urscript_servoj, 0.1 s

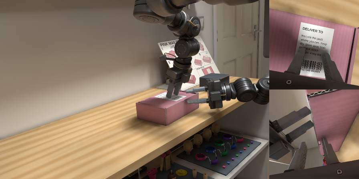R joints 33 30 -98 107 48 -17 -59, 479 -19 80, 77 63 -7, -6 -4 -100, 33. L joints 88 -5 -111 84 -69 -23 0, 560 -14 84, 39 1 -92, 2 -100 0, 39. Torso joints 795. Base. Camera -101 793 384, 72 -65 -25, -68 -72 -9
servoj([0.5689, 0.5269, -1.7116, 1.8656, 0.8427, -0.2966, -1.0301]) # right
rq_move(178) # right
servoj([1.5358, -0.0791, -1.9372, 1.4727, -1.2065, -0.4036, 0.0063]) # left
rq_move(164) # left
set_torso([0.795])
set_base([0.000, 0.000, 0.0000])

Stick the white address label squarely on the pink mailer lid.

servoj([0.5694, 0.5231, -1.7102, 1.8580, 0.8434, -0.2940, -1.0281]) # right
servoj([1.5346, -0.0798, -1.9379, 1.5547, -1.2365, -0.4141, 0.0954]) # left
set_base([0.000, 0.000, -0.0001])
